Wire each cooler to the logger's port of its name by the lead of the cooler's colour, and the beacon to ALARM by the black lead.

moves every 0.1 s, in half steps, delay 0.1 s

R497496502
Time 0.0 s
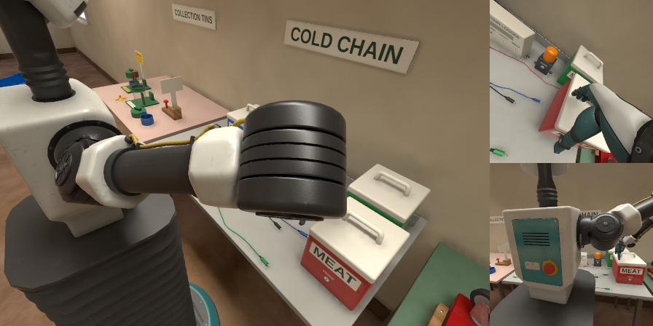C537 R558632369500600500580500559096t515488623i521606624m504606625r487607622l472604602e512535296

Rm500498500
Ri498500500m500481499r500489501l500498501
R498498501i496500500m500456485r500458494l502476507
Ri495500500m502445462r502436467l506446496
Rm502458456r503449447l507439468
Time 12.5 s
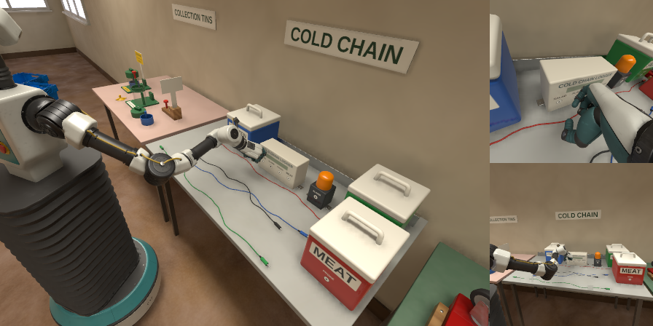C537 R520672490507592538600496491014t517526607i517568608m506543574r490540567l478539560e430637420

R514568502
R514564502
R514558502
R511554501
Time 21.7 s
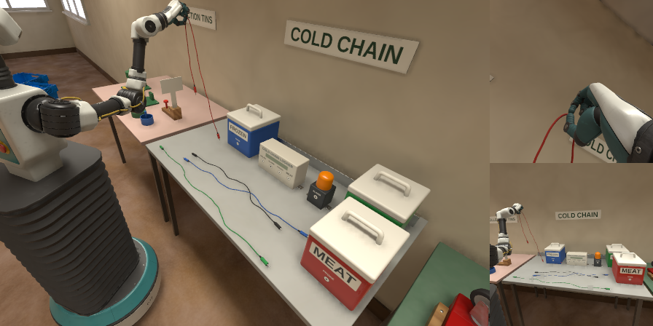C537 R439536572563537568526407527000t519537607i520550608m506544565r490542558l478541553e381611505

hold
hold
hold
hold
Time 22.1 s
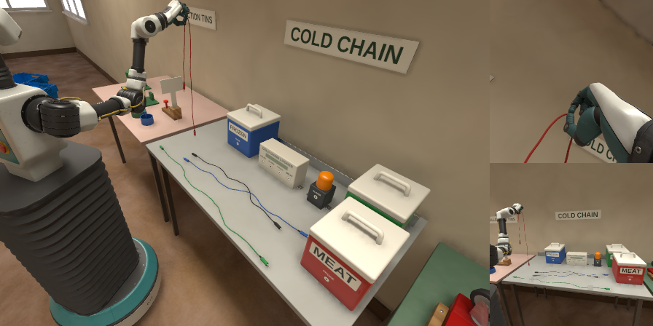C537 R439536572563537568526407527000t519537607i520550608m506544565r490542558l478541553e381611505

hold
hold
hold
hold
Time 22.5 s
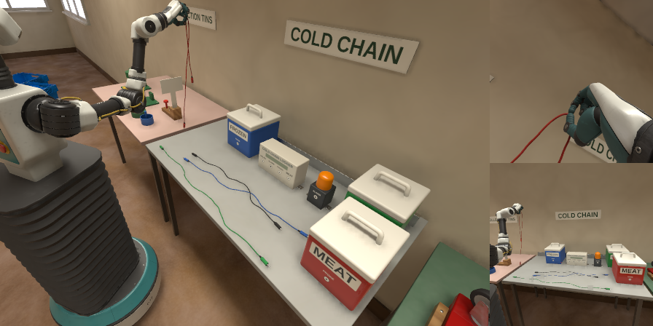C537 R439536572563537568526407527000t519537607i520550608m506544565r490542558l478541553e381611505

hold
hold
hold
hold
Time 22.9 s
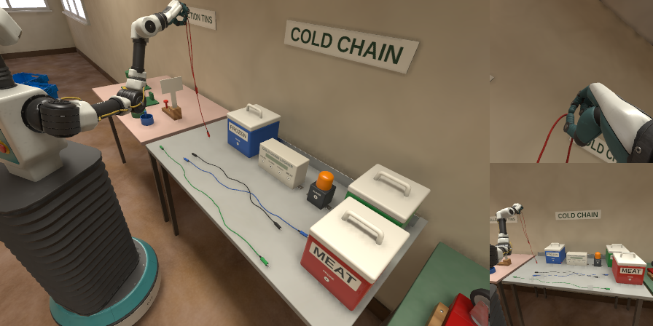C537 R439536572563537568526407527000t519537607i520550608m506544565r490542558l478541553e381611505

R514520479495506504500
R534546456490514510500
R550568438487518513500
R555576431485522514500
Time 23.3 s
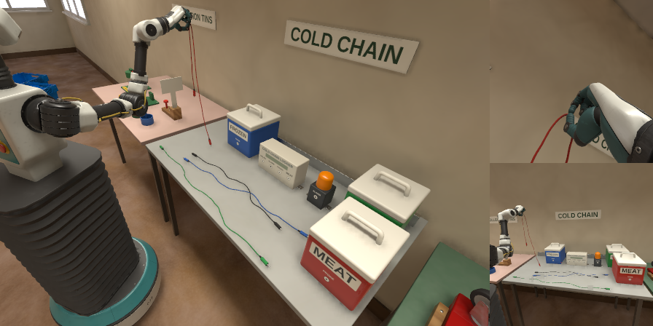C537 R444543566565543562532410529000t519537607i520550608m506544565r490542558l478541553e383614503

R558586429485526517500
R556588428486528518500
R553590431486530518500
R552594434486532521500
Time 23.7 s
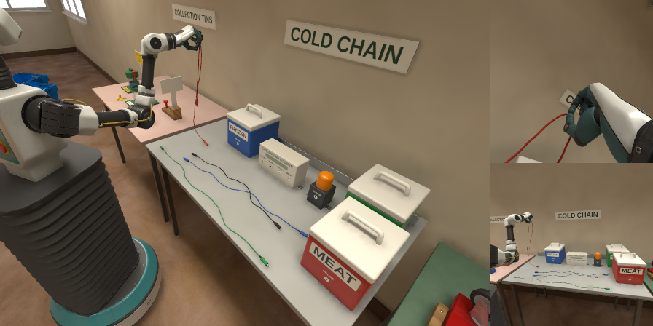C537 R457563551569557545548418530000t519537607i520550608m506544565r490542558l478541553e390625497

R547600443487534523500
R542606447487536525500
R540610448488536527500
R541604445493534526500
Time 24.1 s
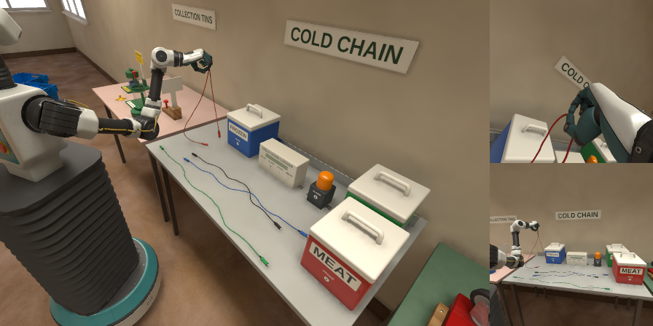C537 R467586537566572522568430523000t519537607i520550608m506544565r490542558l478541553e395635489

R546598436494530525500
R553592428494526522500
R555592424496524524500
R553596428496520524500
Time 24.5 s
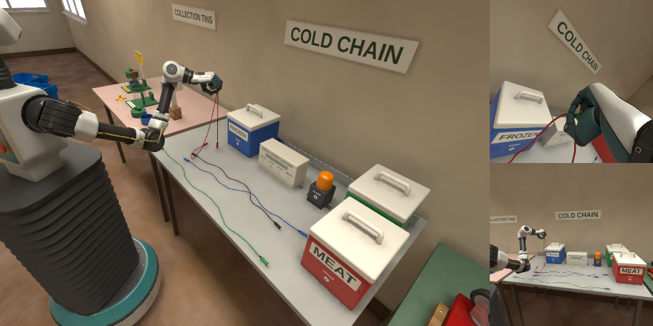C537 R477608523555583506583444509000t519537607i520550608m506544565r490542558l478541553e403643477

R549602436497512525500
R542608444497506528500
R536612449498502530500
R533614454498500530500
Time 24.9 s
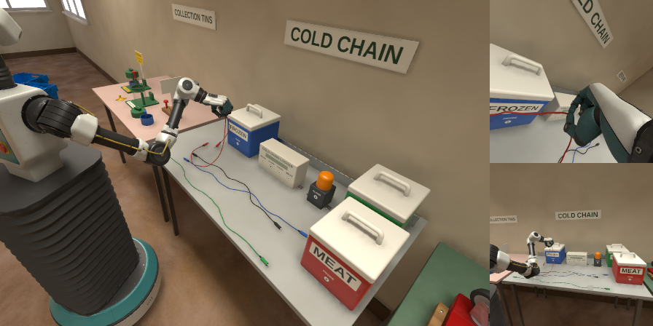C537 R487631510538592501592462503000t519537607i520550608m506544565r490542558l478541553e413648459

R529620462498500530500
R524622469498500530500
R519628472499500528500
R517626474500500526500
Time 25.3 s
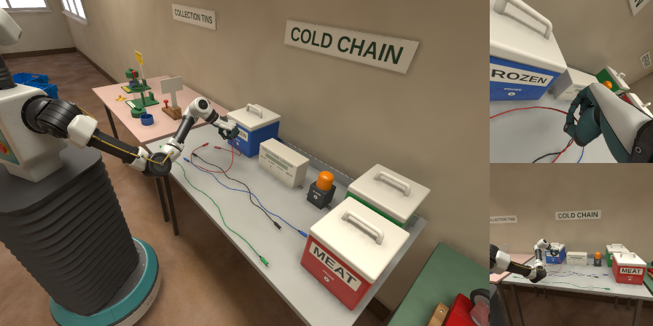C537 R493658502517599500598483503000t519537607i520550608m506544565r490542558l478541553e419650442

R514618476500500520500
R512604480500500516500
R509586485499500511500
R504562489501500507500
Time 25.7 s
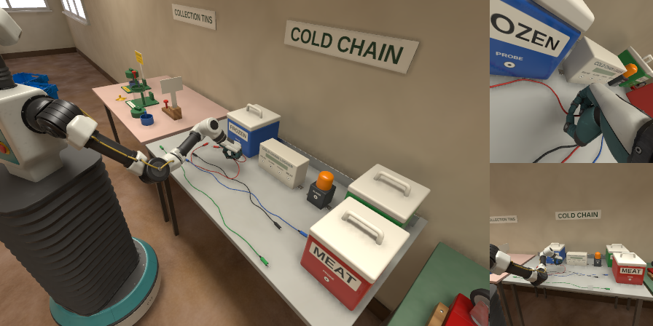C537 R495683497502600499600498503000t519537607i520550608m506544565r490542558l478541553e418652436

R501532494
R500508497500500500500
R499496498
hold
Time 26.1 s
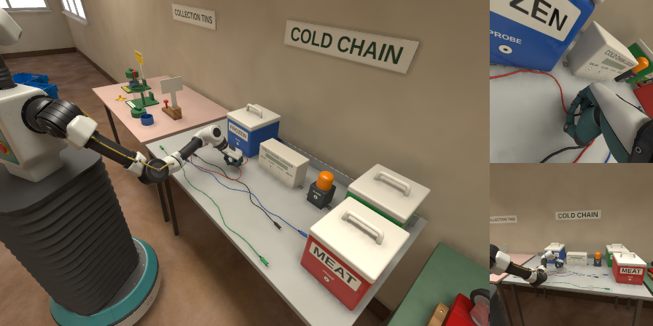C537 R496690496500600500600500503000t519537607i520550608m506544565r490542558l478541553e417653436

hold
R497494500t500505498
R497492500t499497506i498504506m500500502r500499501l501499501
Rt499482514i496525515m500499505r500500502l501499504
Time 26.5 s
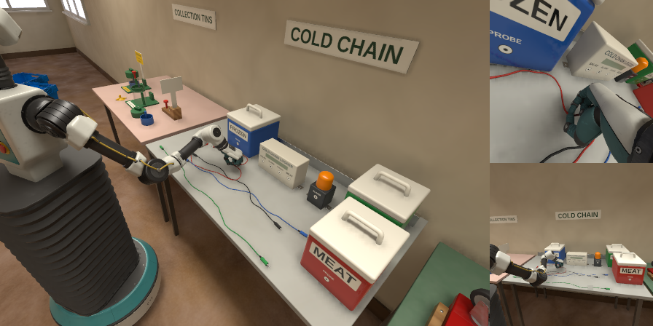C537 R496690496500600499600500503000t519537607i520550608m506544565r490542558l478541553e417653436

R497492500t498466516i496541516m500497506r500498506l501498506
Rt499469511m500500507r500499504
R499492498t499481504i500521502m500501505l500499504
R499492498t498492501i500507500r500500502
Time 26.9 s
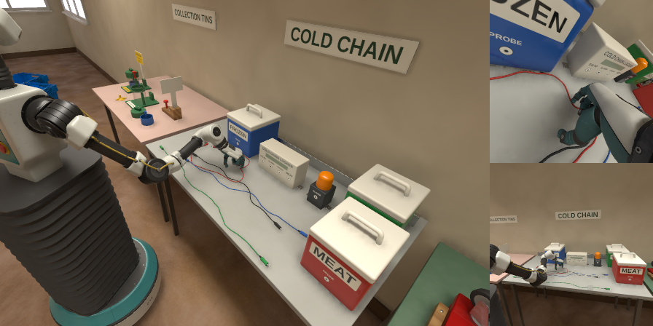C537 R496689496500600499600500503045t517505624i515589625m506543572r490541563l479539558e417653436

R497490500l500500501
R497490500r500500502
R497488500r500500502
R498488497
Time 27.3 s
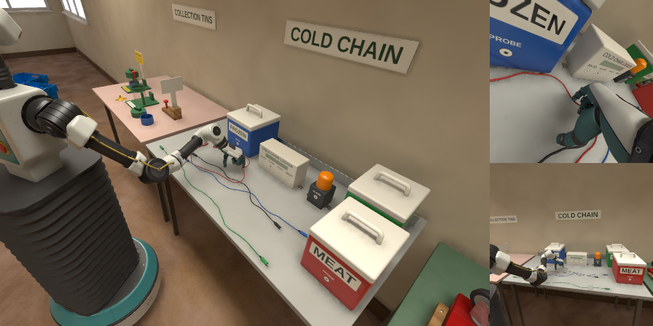C537 R496688496500600499600500503053t515501624i515593625m506544574r490540565l478539560e417653436

R498486497
R499486498
R497484500
R497484500
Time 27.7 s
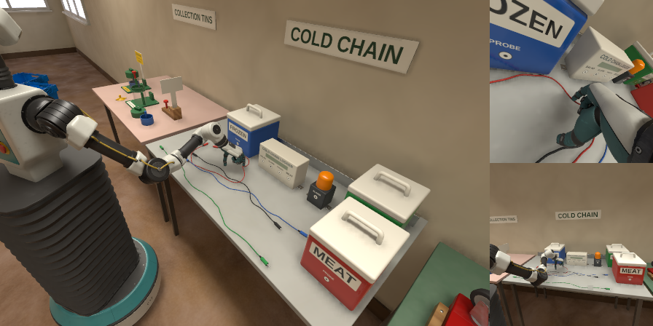C537 R496686496500600499600500503053t515501624i515593625m506544574r490540566l479539560e418652435

R497484500
R497484500
R496484498
R498482497
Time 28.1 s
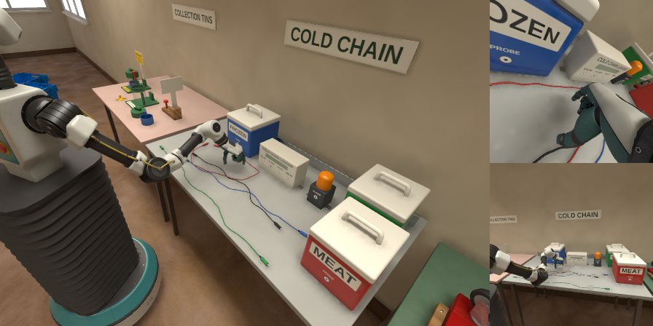C537 R496683496500600499600500503053t515501624i515593625m506544574r490540566l479539560e418651435

R499478498
R497468500
R497460500
R499450498
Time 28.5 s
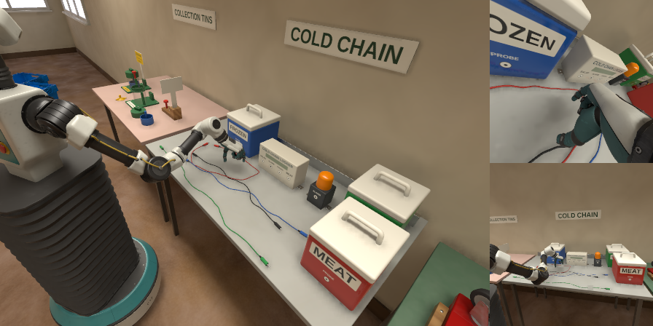C537 R496679496500600500600500503053t515501624i515593625m506544574r490540566l479539560e420650435

R499446498
R497450500
R496460498
R496476498
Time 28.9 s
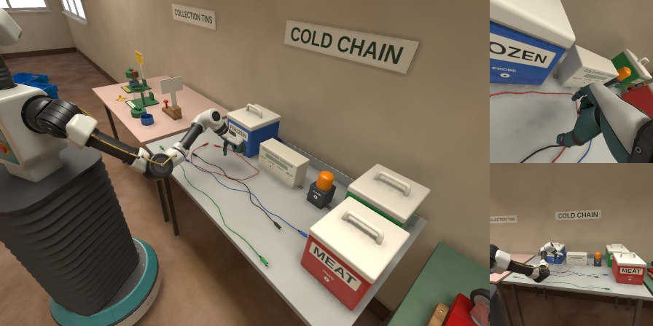C537 R496669496500600499600500503053t515501624i515593625m506544574r490540566l479539560e422647435

R497488500
hold
hold
hold
R499488498e502488499
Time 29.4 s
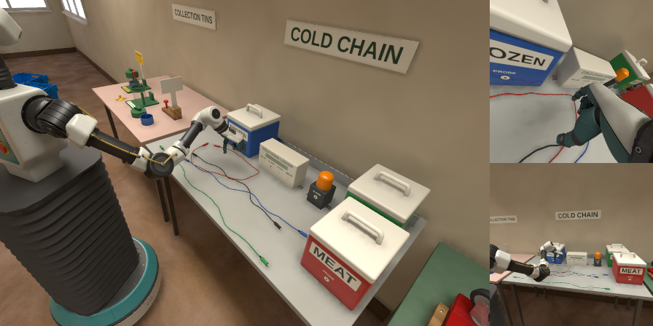C537 R496667496500600499600500503053t515501624i515593625m506544574r490540566l479539560e423646436

R499472498e500474500
R497454500e498460501
R496446498e497454502
R496442498e500450503
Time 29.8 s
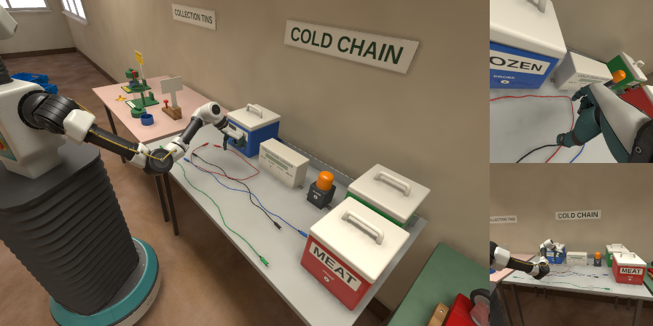C537 R496661496500600500600500503053t515501624i515593625m506544574r490540566l479539560e423642436

R497450500500500500500e498452501
R497456500e497454502
R499456498e498454501
R499456498e498456501
